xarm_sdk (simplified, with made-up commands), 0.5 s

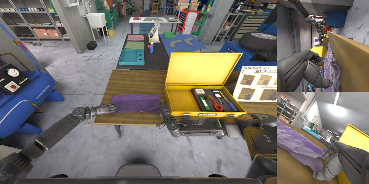R 493 -150 831, 52 20 -83, 85 -1 53, 53, tips 13 8 104, 17 74 104, 4 73 104, -11 69 103, -24 71 92. L 495 190 842, 66 -38 -65, 15 91 -38, 50, tips 13 -8 104, 17 -71 105, 4 -70 105, -11 -70 103, -24 -73 92. Base. Head 0 48. Camera 132 0 1422, 67 0 -74, 0 -100 0
right.set_servo_cartesian([493.3, -149.7, 830.9, 147.2, -10.3, 95.6])
right.set_gripper_position(558)
right.move_thumb(12.8, 8.0, 104.2)
right.move_index(17.4, 73.8, 104.2)
right.move_middle(3.6, 73.1, 104.2)
right.move_ring(-10.8, 68.6, 102.6)
right.move_little(-24.3, 70.7, 92.4)
left.set_servo_cartesian([494.5, 190.3, 841.8, -149.5, 41.1, -167.9])
left.set_gripper_position(530)
left.move_thumb(12.7, -7.6, 104.4)
left.move_index(17.4, -70.6, 104.9)
left.move_middle(3.7, -70.2, 105.5)
left.move_ring(-10.6, -70.3, 102.5)
left.move_little(-23.6, -73.0, 92.2)
base.move(0.0, 0.0, 0.0)
head.move(-0.1, 47.6)

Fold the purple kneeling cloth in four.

right.set_servo_cartesian([486.6, -152.9, 835.4, 147.1, -10.3, 95.6])
right.move_thumb(12.4, 6.9, 103.9)
right.move_index(17.5, 73.2, 104.6)
right.move_middle(3.5, 72.3, 104.6)
right.move_ring(-10.7, 71.0, 102.5)
right.move_little(-24.1, 72.2, 92.0)
left.set_servo_cartesian([471.7, 184.8, 841.7, -149.5, 41.1, -167.9])
left.set_gripper_position(531)
left.move_thumb(12.7, -7.4, 104.3)
left.move_index(17.3, -70.8, 104.9)
left.move_middle(3.8, -70.4, 105.4)
left.move_ring(-10.5, -70.7, 102.5)
left.move_little(-23.5, -72.4, 92.2)
